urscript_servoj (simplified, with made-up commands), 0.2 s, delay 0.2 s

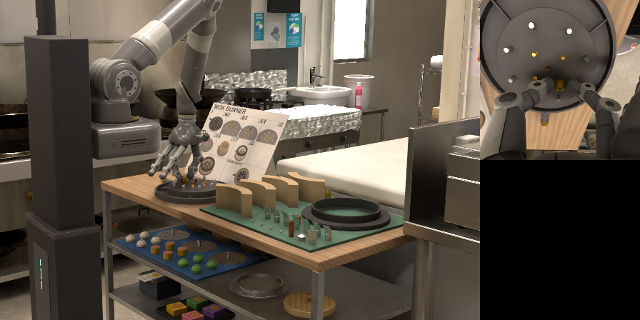R joints -7 51 36 110 -58 43 -129, 451 297 75, -5 -1 -100, -98 -18 5, 22, tips 0 -22 176, 30 124 157, 0 23 178, -30 124 157. Torso joints 889. Camera -743 -1751 632, 56 80 -21, 82 -57 1
servoj([-0.1266, 0.8856, 0.6255, 1.9270, -1.0072, 0.7577, -2.2463])
rq_move(219)
set_thumb([0.000, -0.022, 0.176])
set_index([0.030, 0.124, 0.157])
set_middle([0.000, 0.023, 0.178])
set_ring([-0.030, 0.124, 0.157])
set_torso([0.889])

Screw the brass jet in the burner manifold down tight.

servoj([-0.1351, 0.8850, 0.5977, 1.9193, -0.9405, 0.7349, -2.0651])
rq_move(240)
set_thumb([0.000, -0.016, 0.174])
set_index([0.030, 0.122, 0.159])
set_middle([0.000, 0.013, 0.176])
set_ring([-0.030, 0.122, 0.159])
